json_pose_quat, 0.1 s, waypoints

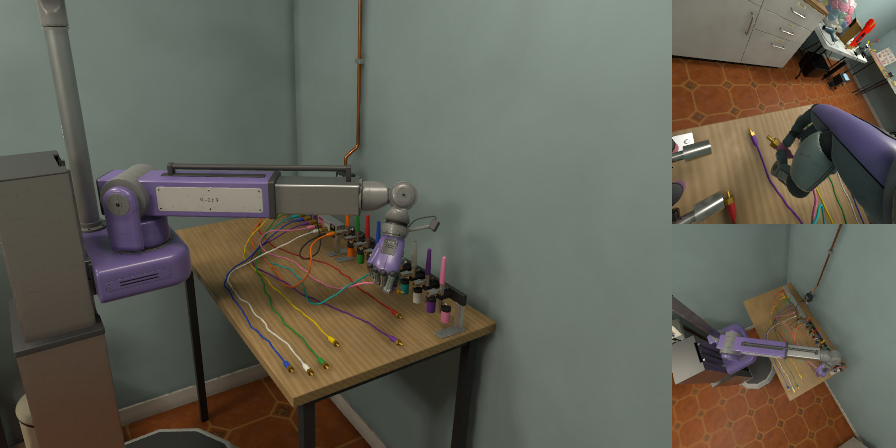R 528 -433 120, 12 14 -98, -82 -55 -17, 0, tips 19 38 106, 19 56 103, 7 33 71, -8 29 65, -17 31 58. Base. Camera -190 -1332 742, 49 79 -36, 85 -53 0
{"arm": {"position": [0.528, -0.433, 0.120], "rotation": [0.088, -0.881, 0.465, -0.019], "gripper": 0.000, "thumb": [0.019, 0.038, 0.106], "index": [0.019, 0.056, 0.103], "middle": [0.007, 0.033, 0.071], "ring": [-0.008, 0.029, 0.065], "little": [-0.017, 0.031, 0.058]}, "base": [0.000, 0.000, 0.000]}

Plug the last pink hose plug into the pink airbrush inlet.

{"arm": {"position": [0.530, -0.442, 0.146], "rotation": [0.082, -0.936, 0.342, -0.009], "thumb": [0.022, 0.064, 0.082], "index": [0.025, 0.036, 0.085], "ring": [-0.009, 0.030, 0.064], "little": [-0.016, 0.031, 0.058]}}
